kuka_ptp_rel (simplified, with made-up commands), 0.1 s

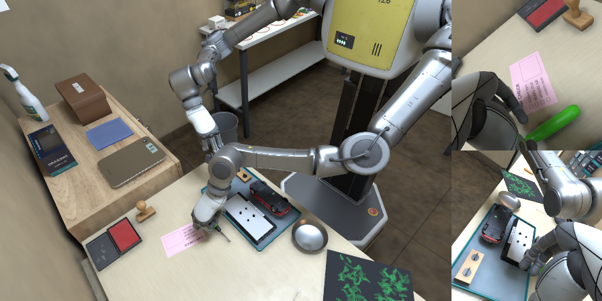R joints 35 48 -35 111 79 -72 -30, 581 -181 152, 0 0 -100, 17 99 0, 44, tips 14 21 134, 26 81 135, 7 81 135, -11 43 71. L joints 51 6 -54 62 23 -73 59, 713 -26 32, -21 0 -98, -98 -1 21, 12, tips 16 -31 122, 18 -71 123, 7 -47 80, -11 -44 72. Torso joints 769. Base. Camera 919 392 777, -40 -59 -70, -77 63 -8

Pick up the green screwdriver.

R: PTP_REL {A1 0.00, A2 0.00, A3 0.01, A4 -0.05, A5 0.03, A6 0.01, A7 -0.05}
R: GRIP(43.3)
L: PTP_REL {A1 -0.08, A2 -0.44, A3 -0.24, A4 -1.32, A5 -0.13, A6 1.05, A7 -0.07}
L: GRIP(11.7)
